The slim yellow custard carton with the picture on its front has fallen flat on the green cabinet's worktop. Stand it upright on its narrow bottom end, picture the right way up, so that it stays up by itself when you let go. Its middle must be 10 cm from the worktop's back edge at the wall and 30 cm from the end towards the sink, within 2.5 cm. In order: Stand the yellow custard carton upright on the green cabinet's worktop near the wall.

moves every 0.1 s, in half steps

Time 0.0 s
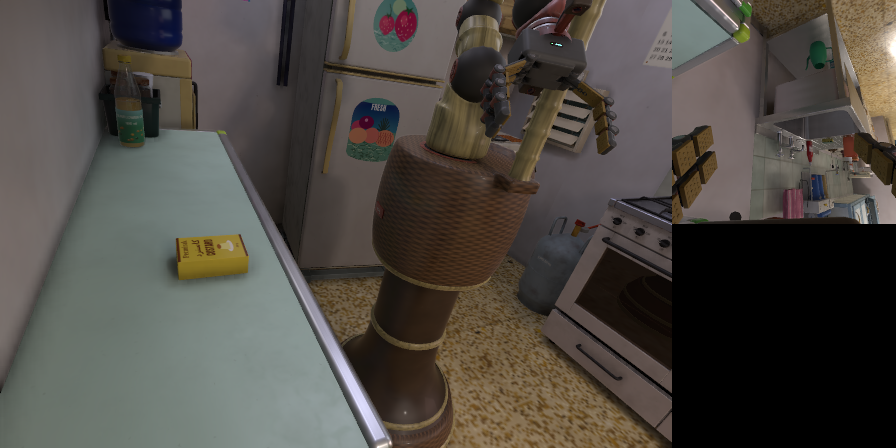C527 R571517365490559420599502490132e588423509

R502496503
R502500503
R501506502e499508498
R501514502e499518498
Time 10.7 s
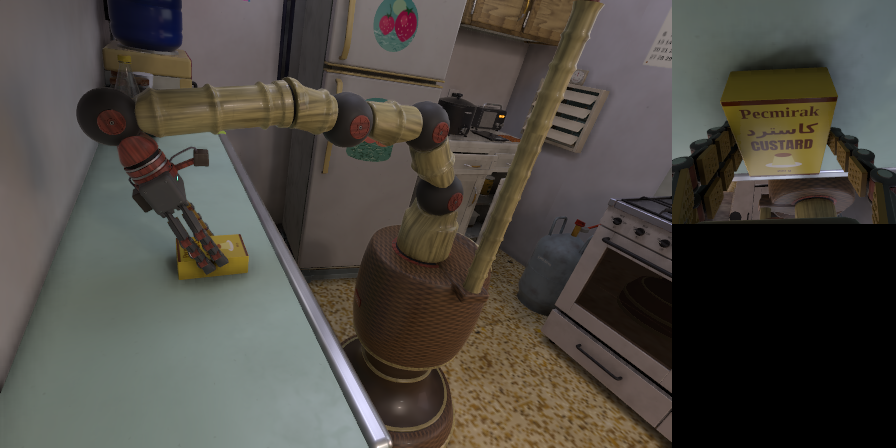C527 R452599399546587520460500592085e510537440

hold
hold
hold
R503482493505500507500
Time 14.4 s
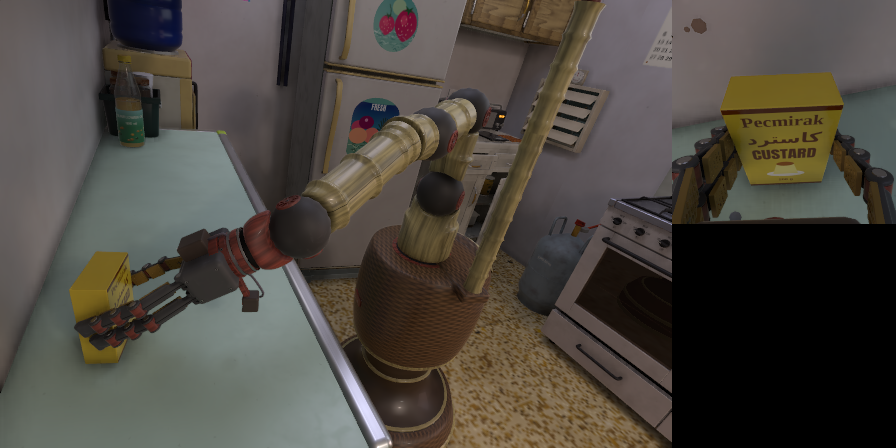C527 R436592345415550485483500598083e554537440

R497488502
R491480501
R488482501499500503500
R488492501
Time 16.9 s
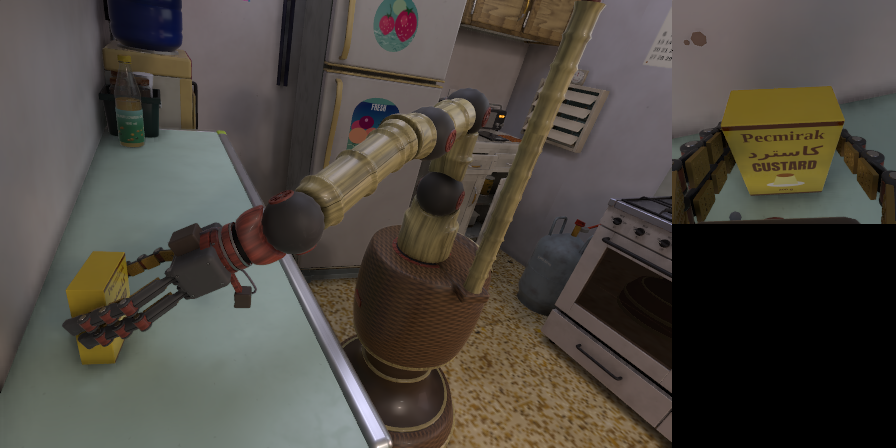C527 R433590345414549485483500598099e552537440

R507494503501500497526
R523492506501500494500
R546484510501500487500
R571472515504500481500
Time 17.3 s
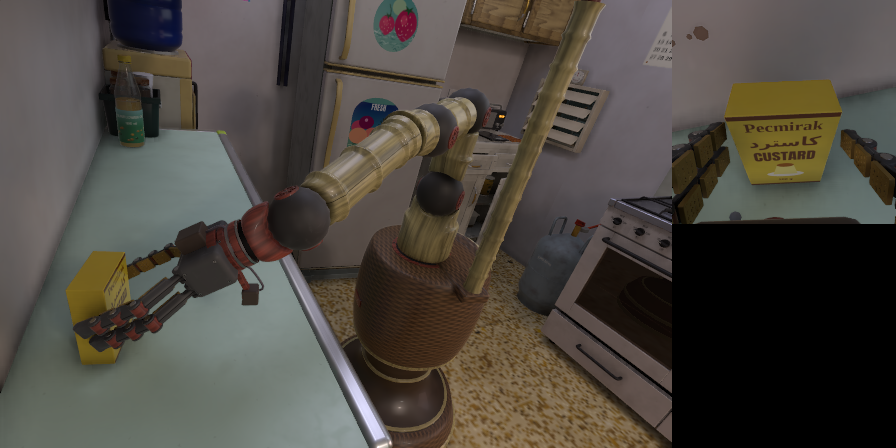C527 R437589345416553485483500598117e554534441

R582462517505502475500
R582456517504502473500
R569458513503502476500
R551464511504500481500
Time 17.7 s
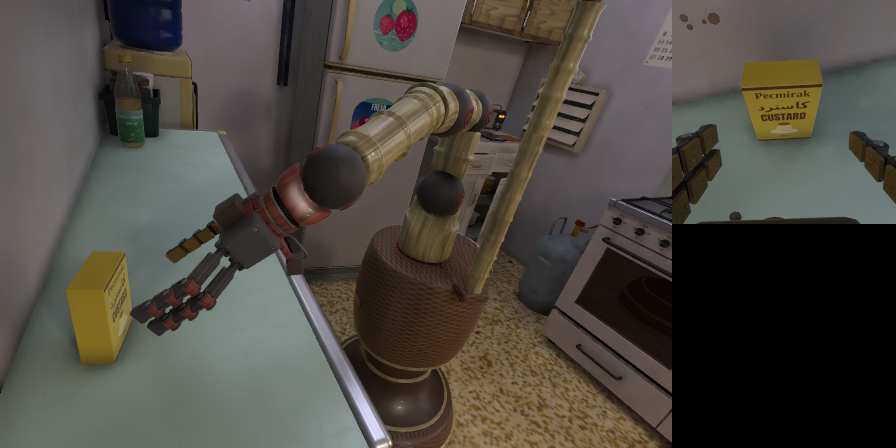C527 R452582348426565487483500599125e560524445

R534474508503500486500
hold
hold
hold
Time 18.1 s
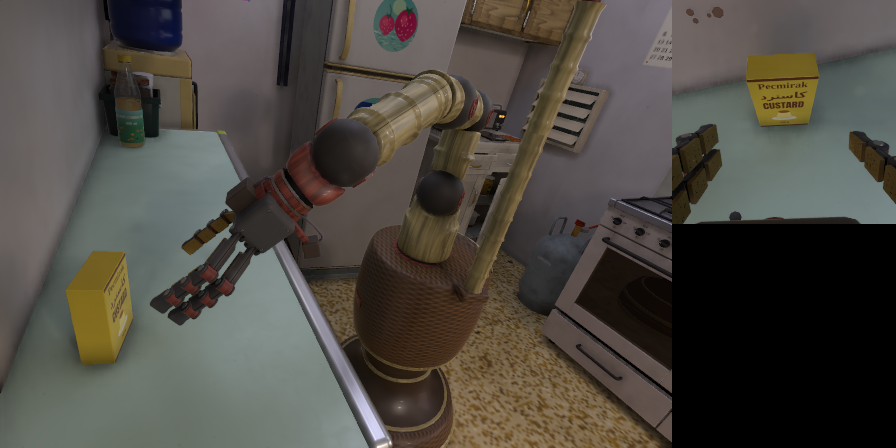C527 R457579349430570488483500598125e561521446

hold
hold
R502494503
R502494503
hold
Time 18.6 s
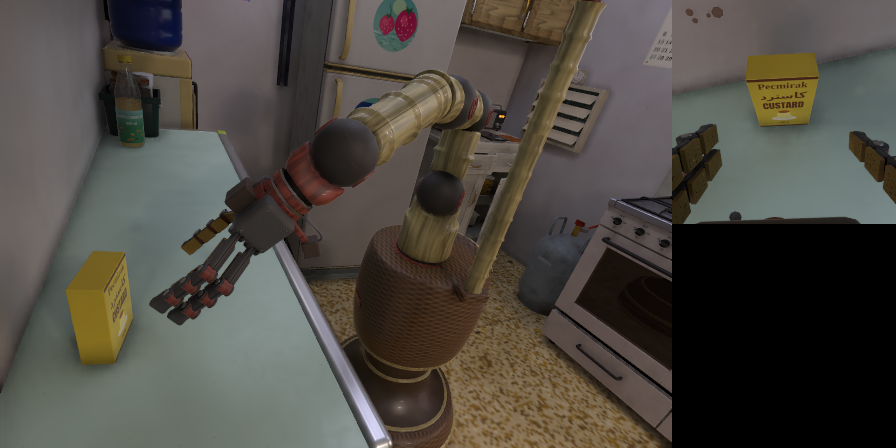C527 R457579349430570488483500598125e561521446

hold
hold
hold
hold
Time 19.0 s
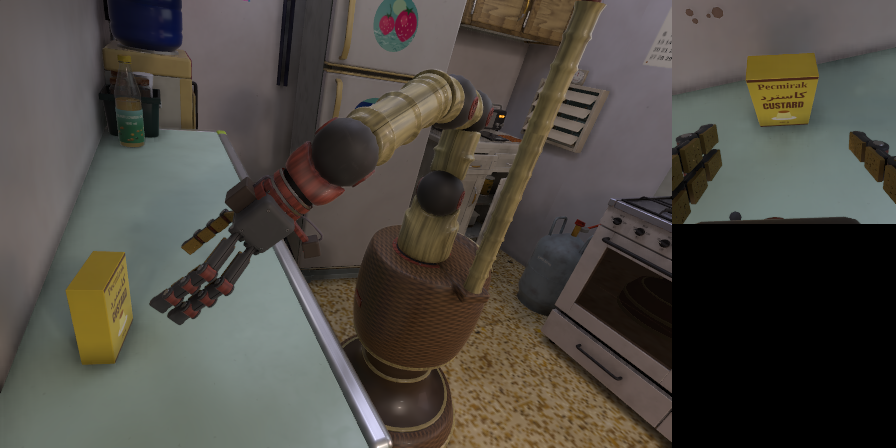C527 R457579349430570488483500598125e561520446

hold
hold
hold
hold
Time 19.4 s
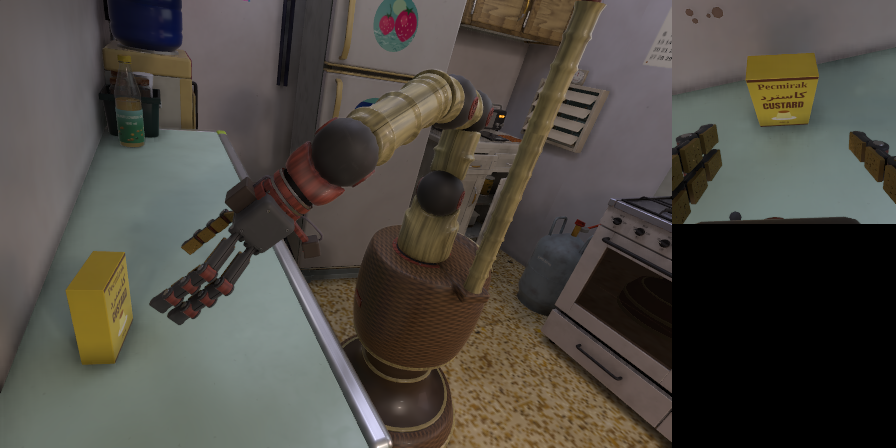C527 R457579349430570488483500598125e561521446

done
